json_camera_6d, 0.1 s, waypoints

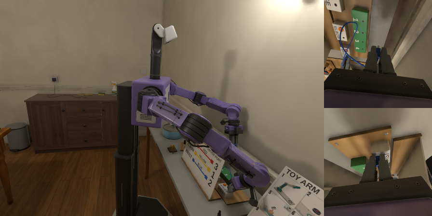R 343 396 851, -20 63 75, -96 1 -26, 11. L 433 227 1045, 1 100 2, 97 -2 26, 11. Base. Camera 1442, 6 -96 -28
{"right": {"position": [0.343, 0.396, 0.851], "rotation": [0.172, 0.779, -0.603, -0.965, 0.010, -0.263], "gripper": 0.011}, "left": {"position": [0.433, 0.227, 1.045], "rotation": [-0.258, -0.018, 0.966, 0.966, -0.017, 0.258], "gripper": 0.011}, "base": [0.000, 0.000, 0.000]}

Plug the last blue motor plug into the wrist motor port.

{"right": {"position": [0.343, 0.396, 0.852], "rotation": [0.178, 0.774, -0.608, -0.966, 0.018, -0.259], "gripper": 0.021}, "left": {"position": [0.432, 0.227, 1.046], "rotation": [-0.255, -0.011, 0.967, 0.967, -0.025, 0.255], "gripper": 0.000}, "base": [0.000, 0.000, 0.000]}
